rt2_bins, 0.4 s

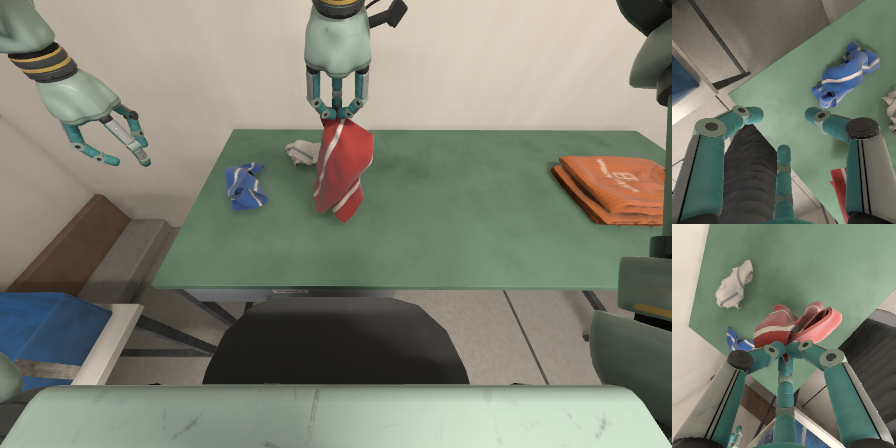R 501 0 1178, 35 0 -94, -94 -1 -35, 3, tips 0 -7 147, 8 7 145, -9 7 147. L 497 421 1088, 10 1 -99, 99 -3 10, 55, tips 0 35 147, 31 -18 147, -31 -18 147. Base. Head 0 52. Camera 101 2 1363, 61 0 -79, 0 -100 0

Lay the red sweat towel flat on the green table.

0 129 103 170 128 110 127 177 128 128 128 128 128 128 128 128 128 128 128 128 128 128 128 157 128 128 128 128 128 128 128 128 128 128 128 128 128 128
